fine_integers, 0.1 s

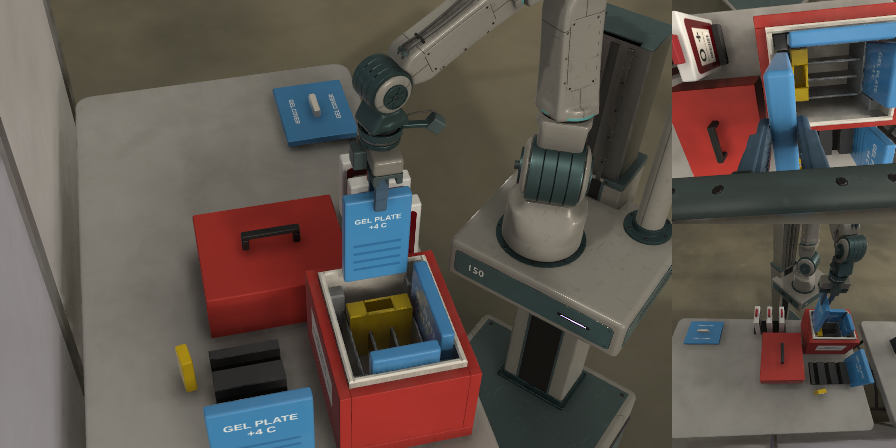R 333 -183 371, 1 0 -100, 64 77 1, 24. Base. Camera 1238 435 1391, -56 -44 -70, -61 79 -1
33273,-18290,37127,10689,29423,98,2370,0,0,0

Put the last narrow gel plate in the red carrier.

33202,-18348,34221,10681,29466,44,0,2,4,0
